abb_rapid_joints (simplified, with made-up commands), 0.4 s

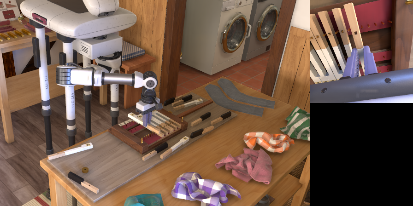R joints 76 109 -79 124 -68 89 47, 615 -70 91, 0 0 -100, 4 -100 0, 11. Torso joints 578. Base. Camera 1625 -1131 1043, -58 64 -50, 71 70 7
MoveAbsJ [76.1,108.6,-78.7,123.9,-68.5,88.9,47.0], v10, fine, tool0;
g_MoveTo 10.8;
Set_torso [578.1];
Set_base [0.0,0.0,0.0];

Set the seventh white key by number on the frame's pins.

MoveAbsJ [76.0,108.5,-79.4,124.8,-69.2,87.6,49.9], v20, fine, tool0;
g_MoveTo 7.8;
Set_base [-0.1,0.1,0.0];
